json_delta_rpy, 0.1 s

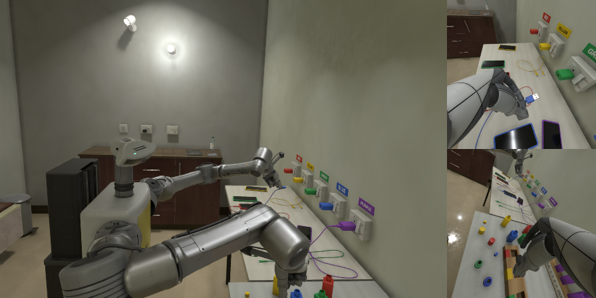R 543 -369 202, 4 8 -100, 50 86 9, 8, tips 17 33 122, 18 68 123, 7 47 80, -11 43 71. L 729 441 199, 57 -14 -81, 11 -97 24, 0, tips 19 -46 123, 19 -61 123, 7 -49 68, -11 -46 60. Base. Camera 327 -1028 690, 7 98 -19, 100 -6 4

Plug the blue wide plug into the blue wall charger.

{"base": {"forward": 4.3, "left": -9.2, "turn_left": 0.5}}
